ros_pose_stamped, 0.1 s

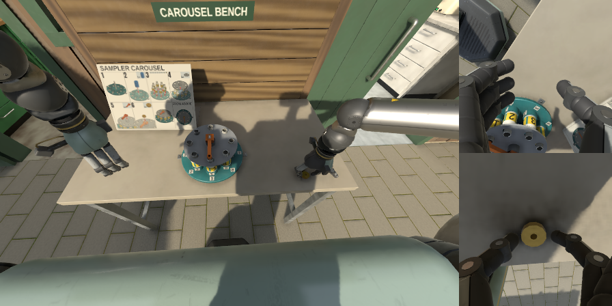R 407 -343 24, 1 -4 -100, 1 -100 4, 39, tips 0 -30 145, 23 102 129, 0 27 147, -23 103 129. L 406 338 193, 0 1 -100, 84 55 1, 52, tips 0 36 145, 23 -34 147, 0 -34 146, -23 -34 146. Base. Camera 127 -5 588, 58 -3 -81, -6 -100 0
right_pose: {position: {x: 0.4075, y: -0.3430, z: 0.0236}, orientation: {x: 1.000, y: 0.004, z: 0.004, w: 0.020}}
right_gripper: {position: 0.0386}
right_thumb: {thumb_x: 0.0000, thumb_y: -0.0297, thumb_z: 0.1449}
right_index: {index_x: 0.0230, index_y: 0.1023, index_z: 0.1294}
right_middle: {middle_x: 0.0000, middle_y: 0.0266, middle_z: 0.1468}
right_ring: {ring_x: -0.0230, ring_y: 0.1027, ring_z: 0.1289}
left_pose: {position: {x: 0.4063, y: 0.3377, z: 0.1929}, orientation: {x: -0.475, y: -0.880, z: -0.004, w: 0.002}}
left_gripper: {position: 0.0515}
left_thumb: {thumb_x: 0.0000, thumb_y: 0.0357, thumb_z: 0.1451}
left_index: {index_x: 0.0230, index_y: -0.0336, index_z: 0.1466}
left_middle: {middle_x: 0.0000, middle_y: -0.0335, middle_z: 0.1463}
left_ring: {ring_x: -0.0230, ring_y: -0.0336, ring_z: 0.1464}
base: {forward: 0.0000, left: 0.0000, turn_left: 0.000}

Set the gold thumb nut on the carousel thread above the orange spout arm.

right_pose: {position: {x: 0.4074, y: -0.3424, z: 0.0175}, orientation: {x: 1.000, y: 0.004, z: 0.005, w: 0.020}}
right_gripper: {position: 0.0296}
right_thumb: {thumb_x: 0.0000, thumb_y: -0.0246, thumb_z: 0.1449}
right_index: {index_x: 0.0230, index_y: 0.1024, index_z: 0.1298}
right_middle: {middle_x: 0.0000, middle_y: 0.0217, middle_z: 0.1468}
right_ring: {ring_x: -0.0230, ring_y: 0.1034, ring_z: 0.1292}
left_pose: {position: {x: 0.4061, y: 0.3378, z: 0.1928}, orientation: {x: -0.475, y: -0.880, z: -0.004, w: 0.002}}
left_gripper: {position: 0.0521}
left_thumb: {thumb_x: 0.0000, thumb_y: 0.0367, thumb_z: 0.1452}
left_index: {index_x: 0.0230, index_y: -0.0337, index_z: 0.1465}
left_middle: {middle_x: 0.0000, middle_y: -0.0340, middle_z: 0.1467}
base: {forward: 0.0001, left: -0.0001, turn_left: 0.000}
